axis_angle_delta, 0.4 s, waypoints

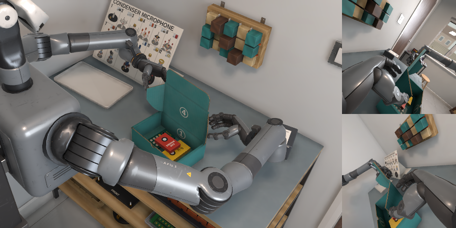R 566 -229 179, -54 77 -34, 82 58 1, 56, tips 17 11 123, 27 83 125, 6 83 124, -16 83 121. L 582 46 181, -62 -71 -34, -75 66 -1, 56, tips 16 -10 123, 27 -82 125, 6 -83 124, -16 -83 121. Camera -245 -700 1059, 58 47 -67, 67 -73 7

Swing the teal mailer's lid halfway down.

right position: -0.6 3.4 -0.1; rotation: -0.07 -0.99 -0.11 4.0; gripper: 5.6; thumb: 0.0 -0.1 0.0; index: 0.0 0.0 0.0; middle: 0.0 0.0 0.0; ring: 0.0 -0.1 0.0
left position: -1.0 -3.2 -0.2; rotation: -0.07 -1.00 -0.01 4.4; gripper: 5.5; thumb: 0.1 -0.2 0.0; index: 0.0 0.0 0.0; middle: 0.0 0.0 0.0; ring: 0.0 0.0 0.0
